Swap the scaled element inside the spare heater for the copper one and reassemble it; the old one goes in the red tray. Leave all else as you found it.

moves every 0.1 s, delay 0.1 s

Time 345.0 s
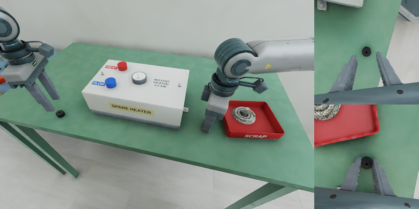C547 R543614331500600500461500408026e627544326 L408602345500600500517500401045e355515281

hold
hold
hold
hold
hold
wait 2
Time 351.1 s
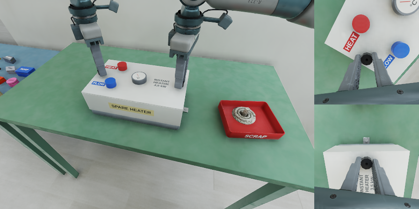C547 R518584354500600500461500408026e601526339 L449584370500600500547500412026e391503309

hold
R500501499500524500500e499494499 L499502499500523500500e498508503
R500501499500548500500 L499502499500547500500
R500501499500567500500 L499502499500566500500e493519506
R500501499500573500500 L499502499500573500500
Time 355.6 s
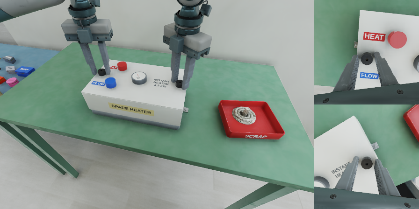C547 R518584353500600500572500431038e592487322 L449585370500600500599500512038e384529316

R500499499500425500500 L500499499500425500500e502489498
R500499499500425500500 L500499499500425500500
R500500499500425500500 L500499499500425500500
R500500499500425500500 L500499498500425500500e503489498
R500500499500425500500e506524511 L500500499500425500500
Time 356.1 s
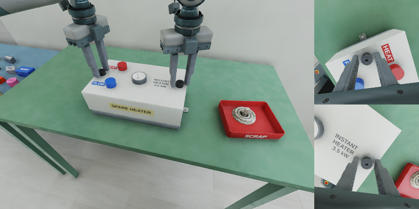C547 R518584353500600500595500530038e597499328 L449584370500600500537500593038e384524314

R500499499500425500500 L500499499500425500500
R500499499499426500500 L500499499500425500500
R500499499499426500500e503521510 L500499499500425500500e504488498
R500500499500425500500 L500499499500425500500
R500499499500425500500 L500499499500425500500e506485498
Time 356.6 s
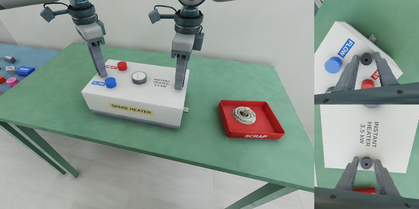C547 R518584354500600500520500598038e600508332 L449584370500600500436500577038e385519313

R500499499500425500500 L500498498500425500500
R500499499500425500500e501518507 L500499499500425500500e507486498
R500500499500426500500 L500499499500426500500
R500499499500429500500 L500499499500429500500e507486498
R500500499500431500500e499511505 L500499499500432500500
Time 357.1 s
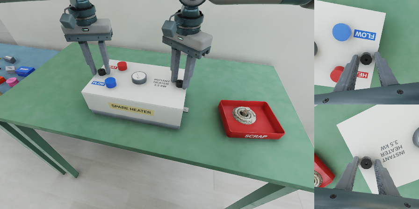C547 R518584354500600500423500564038e601515335 L449584370500600500402500481038e387513311

R500499499500431500500 L500499499500431500500
R500499499500429500500e499510504 L500499499500429500500e508484496
R500499499500427500500 L500499499500426500500
R500500499500426499500 L500499499500425500500
R500499499500425500500e498515506 L500499499500425500500e511482496
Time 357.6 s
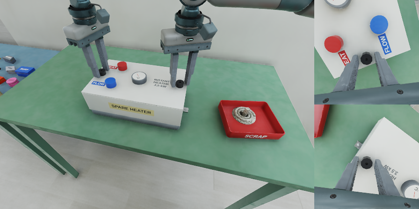C547 R518584354500600500405499469038e602520337 L449584370500600500464500407038e389506310

R500499499500425500500 L500499499501426500500
R500499499500440500500 L500499498501440500500
R500500498500463500500 L500499498501463500500
hold
hold
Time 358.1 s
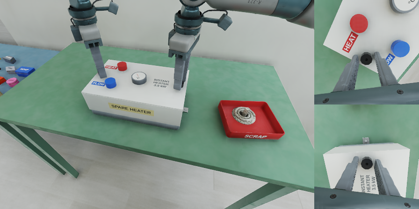C547 R518584354500600500459499409038e601526338 L449585370500600500545500411038e393499307

R500499499
hold
R500499499501500500462 L500499499500500500462
hold
hold
hold
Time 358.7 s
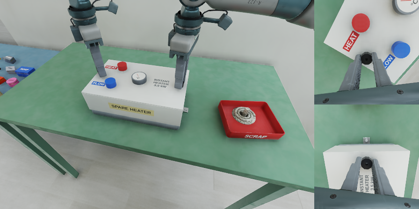C547 R518584353500600500461500408025e601526339 L449585370500600500547500412025e393499307

R500499499500505500500 L500499499500506500500
R500499499500526500500e499494499 L500499499500526500500e498508504
R500499499500549500500 L500499499500549500500
R500499499500566500500e499486496 L500499499500565500500e492519507
R500499499500572500500 L500499499500572500500
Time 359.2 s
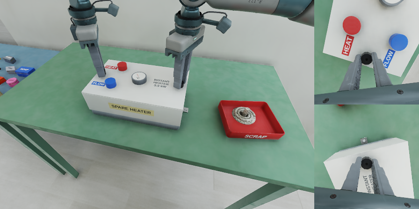C547 R518584353500600500433500425025e601525338 L449585370500600500516500401025e392501308

R500499499500574500500e498485496 L500499499500574500500e492521507
R500499499500575500500 L500499499500575500500
R500499499500575500500e497484495 L500499499500575500500e494519506
R500499499500575500500 L500499498500575500500
R500499499500575500500e497482494 L500499498500575500500
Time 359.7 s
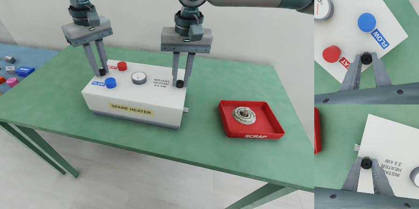C547 R518584353500600500402500521025e601518336 L449585370500600500422500438025e388509310

R500499499500575500500 L500499498500575500500
R500499499500575500500 L500499498500575500500e496518506
R500499499500575500500 L499499498500575500500
R500499499500575500500e495483494 L499499498499575500500e498515505
R500499499500575500500 L499499498499575500500
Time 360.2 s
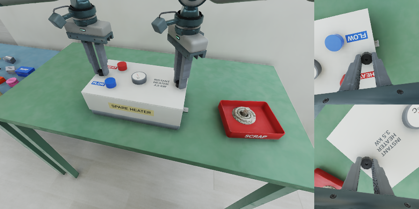C547 R518584353500600500472500596025e601511333 L449585370500600501408500539025e386516312

R500499499500575500500e494480493 L499499498499575500500e499515504
R500499499500575500500 L499499498499575500500
R500499499500575500500 L499499498500575500500e499513504
R500499499500575500500 L498499498500575500500
R500500499500575500500e490478491 L498499499500575500500
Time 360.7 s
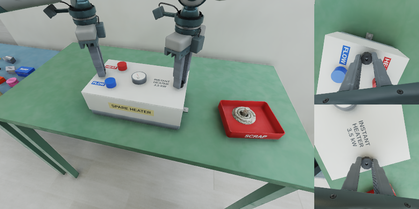C547 R518584353500600500571500571025e599503330 L449585370500600500490500600025e384521314

R500500499500575500500 L498499499500575500500
R500500499500575500500 L498499499500575500500e500512504
R500500499500575500500 L498499499500575501500
R500500499500575500500e484475488 L498499499500575501500e502509504
R500500499500575500500 L499499499500575501500
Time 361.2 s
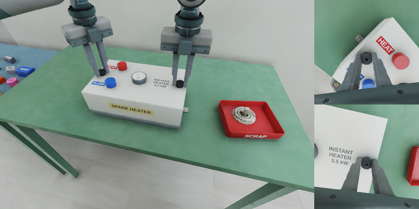C547 R518584354499600500596501472025e595493325 L449585370501600500583499556025e384526315

R500500499500575500500 L499499500500575501500
R500500499500575500500 L499499500500575500500e503508504
R500500499500573500500 L499499500500573500500
R500500499500556500500 L499499500500555500500
R500500499500533499500 L499499500500532500500
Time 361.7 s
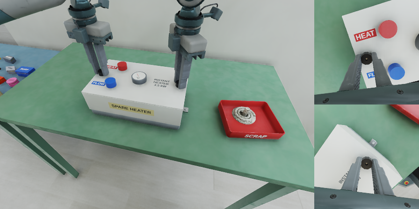C547 R518584354500600500523500403025e588482319 L449585370500600500590499456024e384530316

hold
hold
hold
hold
R500499499500499500514 L500499499501500500514
hold
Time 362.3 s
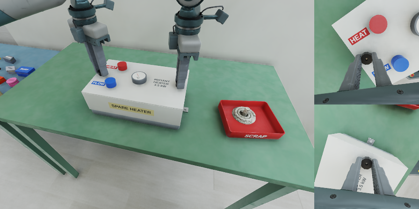C547 R518584354500600500503500400025e586479317 L449585370500600499580499440024e384531317

L500499499
R500499499
R500499499500491499500 L500499499500491500500e503491500
R500499498500469499500e512519514 L500498499500469500500e503482497
R501499499500447500500 L500497499500447500500
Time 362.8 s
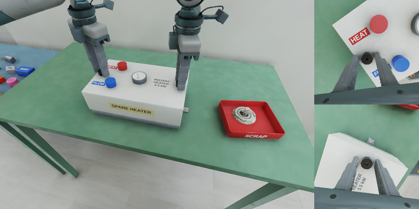C547 R518584354500600500506500400039e586479317 L449585370500600500581500441038e384531316

R502499499500433500500 L501498499500432500500e503484497
R502499500500428500500 L501499499500427500500
R500499499500426500500 L500499499500426500500e503487498
R500499499500425500500 L500499498500425500500
R500499499500425500500 L500499499500425500500e504489499
